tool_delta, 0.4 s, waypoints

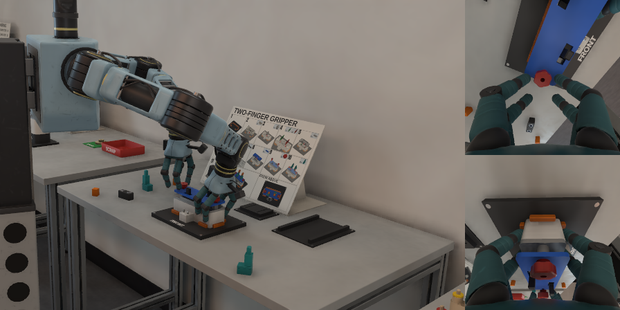R -38 554 1530, -23 94 25, -74 0 -67, 52, tips 19 -33 131, 19 35 131, -19 35 131, -19 -33 131. L -144 503 1636, -1 100 0, -40 0 -92, 34, tips 18 25 131, 19 -26 131, -19 -24 131, -19 24 130. Base. Camera 1422, 1 25 97, 100 -4 0

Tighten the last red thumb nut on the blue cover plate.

R500500500500500500485t500519496i501469491m501469490r501529491 L508516500500500381499t500500500i500500500m500499500r500500500 B500500500
